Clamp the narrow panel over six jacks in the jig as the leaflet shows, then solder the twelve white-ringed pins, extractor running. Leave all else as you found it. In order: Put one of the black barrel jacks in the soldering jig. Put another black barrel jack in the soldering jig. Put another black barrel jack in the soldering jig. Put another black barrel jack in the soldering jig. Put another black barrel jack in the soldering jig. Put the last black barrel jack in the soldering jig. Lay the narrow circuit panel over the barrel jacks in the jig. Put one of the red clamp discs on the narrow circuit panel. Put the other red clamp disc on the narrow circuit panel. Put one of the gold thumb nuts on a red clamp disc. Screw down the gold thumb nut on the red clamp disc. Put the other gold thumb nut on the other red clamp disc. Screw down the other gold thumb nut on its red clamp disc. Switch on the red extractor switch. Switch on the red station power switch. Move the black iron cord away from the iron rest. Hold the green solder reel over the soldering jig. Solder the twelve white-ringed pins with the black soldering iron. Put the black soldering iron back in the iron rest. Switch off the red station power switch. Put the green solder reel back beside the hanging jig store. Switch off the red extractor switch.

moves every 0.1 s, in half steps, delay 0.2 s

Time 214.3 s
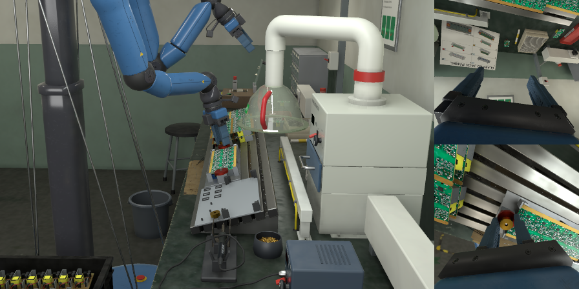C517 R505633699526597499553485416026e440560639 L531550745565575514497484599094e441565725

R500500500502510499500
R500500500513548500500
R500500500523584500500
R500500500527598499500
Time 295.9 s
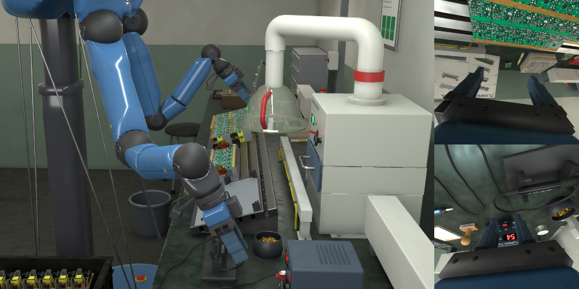C517 R510633499546589497505501600036e445600568 L531600745565575514497484599094e441615725

R435472579
R437494578
R439516579
R447530572
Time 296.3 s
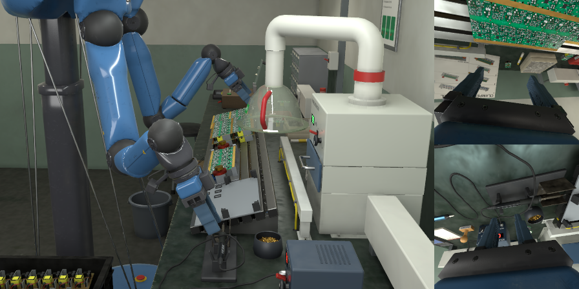C517 R495627515545589497505500600036e436609581 L531600745565575514497484599094e441615725

R459536562
R470530545
R480520528
R490512514
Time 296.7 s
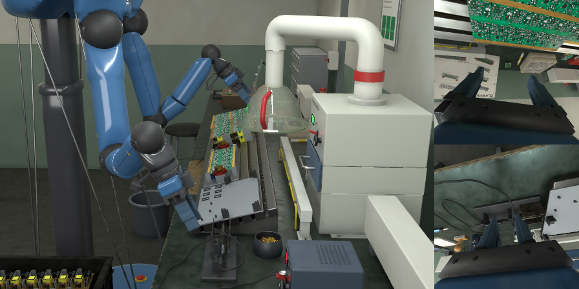C517 R485634529545589498505500600036e428614596 L531600745565575514497484599094e441615725

hold
R499500503
hold
hold
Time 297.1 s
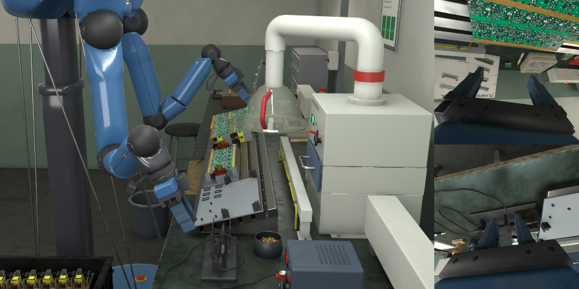C517 R484635531545589498505500600036e427615598 L531600745565575514497484599094e441615725

R500500500
hold
hold
R502510499
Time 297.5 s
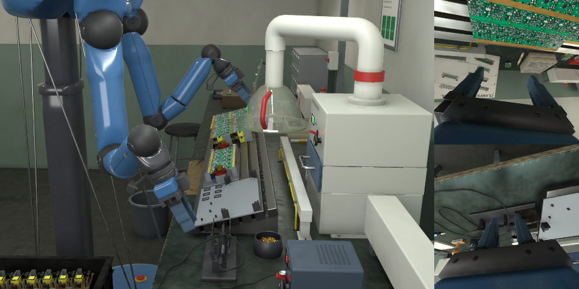C517 R484635531545589498504500600036e427615598 L531600745565575514497484599094e441615725

R507522502
R514538503
R518550502
R517548500
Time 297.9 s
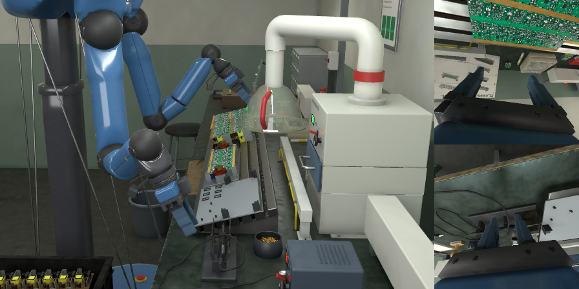C517 R486640531545589498504500600036e427615599 L531600745565575514497484599094e441615725

R517540500
R513528500
R506518500
R503508501
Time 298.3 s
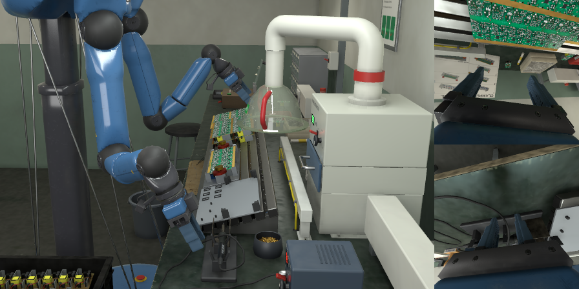C517 R490649531545589498504499600036e427615600 L531600745565575514497484599094e441615725

hold
hold
hold
R500500500500500500464
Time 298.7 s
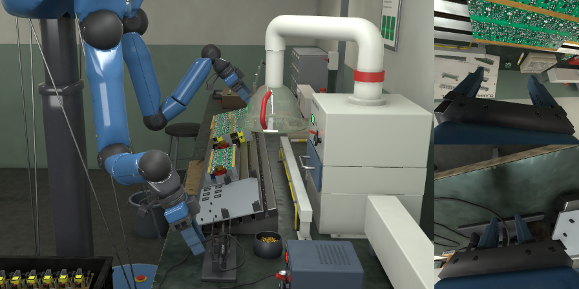C517 R490650531545589498505500600036e426615601 L531600745565575514497484599094e441615725

hold
hold
hold
hold
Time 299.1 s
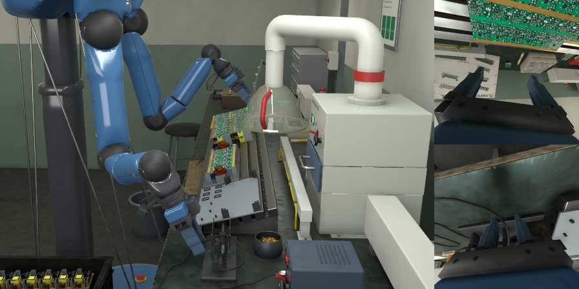C517 R490650531545589498505500600036e426615601 L531600745565575514497484599094e441615725

hold
hold
hold
R498490501
